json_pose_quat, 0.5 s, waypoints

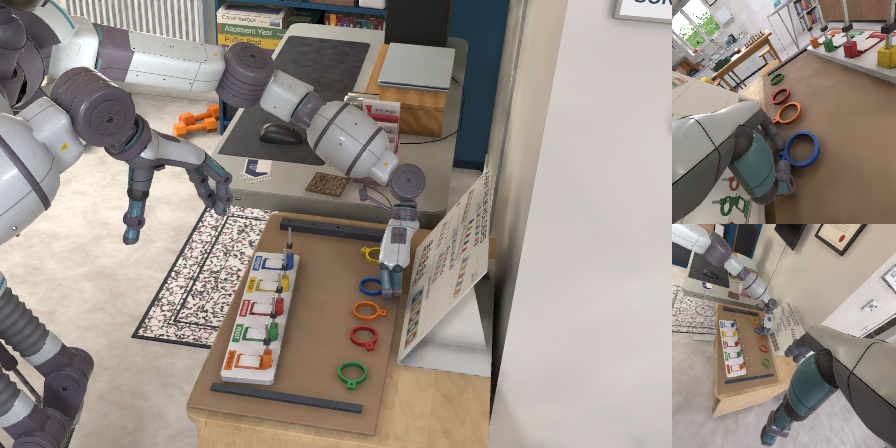R 477 -341 524, 0 0 -100, 72 70 0, 119, tips 21 -14 152, 30 130 154, 6 130 155. L 833 176 8, 0 -2 -100, 5 100 -2, 10, tips 24 -37 133, 26 -79 135, 9 -54 92. Camera 739 -1412 1230, -2 84 -55, 100 4 3
{"right": {"position": [0.477, -0.341, 0.524], "rotation": [0.001, -0.388, -0.922, -0.001], "gripper": 0.119, "thumb": [0.021, -0.014, 0.152], "index": [0.030, 0.130, 0.154], "middle": [0.006, 0.130, 0.155]}, "left": {"position": [0.833, 0.176, 0.008], "rotation": [0.001, 0.025, 1.000, -0.012], "gripper": 0.010, "thumb": [0.024, -0.037, 0.133], "index": [0.026, -0.079, 0.135], "middle": [0.009, -0.054, 0.092]}}

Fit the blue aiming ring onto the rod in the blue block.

{"right": {"position": [0.476, -0.341, 0.524]}, "left": {"gripper": 0.000, "thumb": [0.024, -0.041, 0.133], "index": [0.027, -0.071, 0.135], "middle": [0.008, -0.054, 0.092]}}
